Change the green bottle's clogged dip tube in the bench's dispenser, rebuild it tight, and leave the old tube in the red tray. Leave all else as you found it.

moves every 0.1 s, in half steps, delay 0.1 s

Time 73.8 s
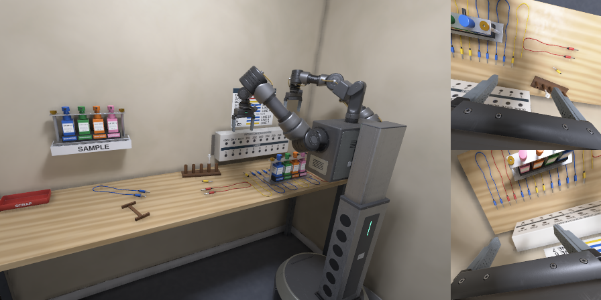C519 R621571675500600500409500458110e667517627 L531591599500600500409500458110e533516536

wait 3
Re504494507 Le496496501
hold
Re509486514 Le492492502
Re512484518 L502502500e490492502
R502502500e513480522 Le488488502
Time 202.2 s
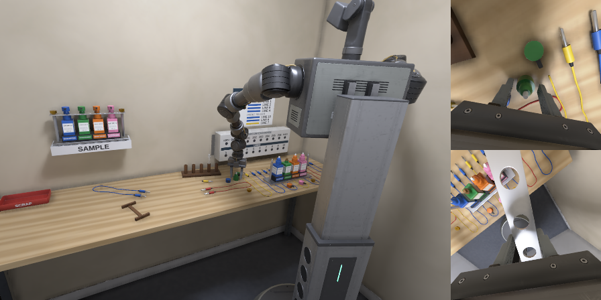C519 R661586575500600500600500508043e716491577 L527664597500600501597500478050e504546561

L565428470529528490500
L586434462538534484500
L599438457541538481500
L601438455540540477500
L603438454539540474500e455502462
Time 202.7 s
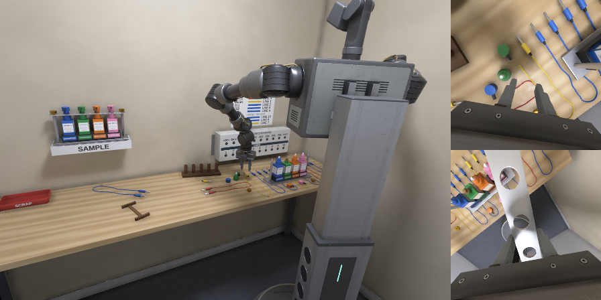C519 R661586575500600500600500508043e716491577 L545647589514595527588500453038e490538554

L603438452537540472500
L604436450536542468500
L604436450534540466500
L608436458534532465500
L610440471533520463500
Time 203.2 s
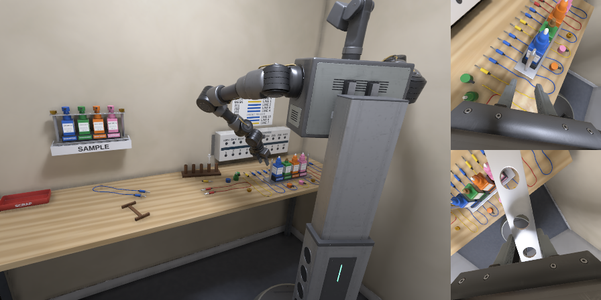C519 R661586575500600500600500508043e716491577 L570631578547577543568500427038e482544544

L612448499533496463500e532592475
L610458530534470466500e567624478
L596474562529444474500e611658473
L578490582525424481500e657676462
L562504593522418487500e698662459
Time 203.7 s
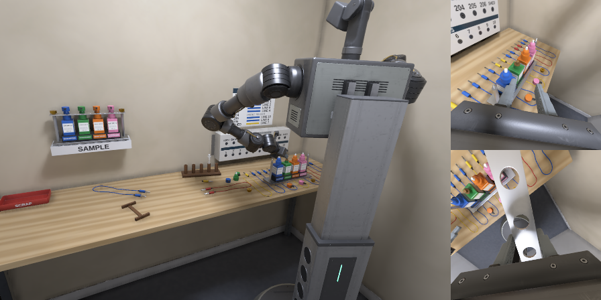C519 R661586575500600500600500508043e716491577 L596620584551548571581500441038e501575538

L552512595519420492500e716624466
L540520594513442495500
L526524587508470498500
L509520562
L500510529502496500500
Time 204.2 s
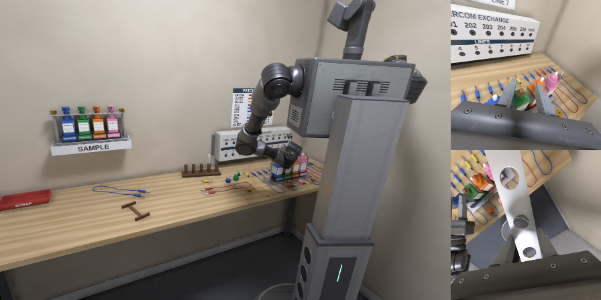C519 R662586575500600500600500508043e716491577 L606623606515537591599500484038e533590537

L499504504500498500500
hold
hold
hold
hold
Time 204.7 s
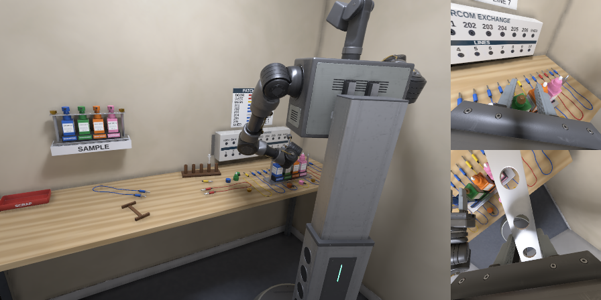C519 R661586575500600500600500508043e716491577 L606624608514537592599500485038e534590537

L500500502
L500500502
hold
hold
hold
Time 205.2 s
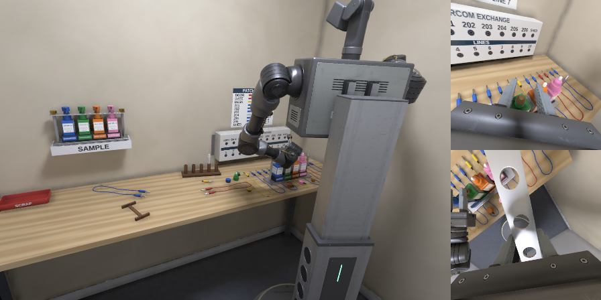C519 R661586575500600500600500508043e716491577 L606624608514537592599500485038e534590537

hold
L500524500
L498546502
L500552500
L500542500
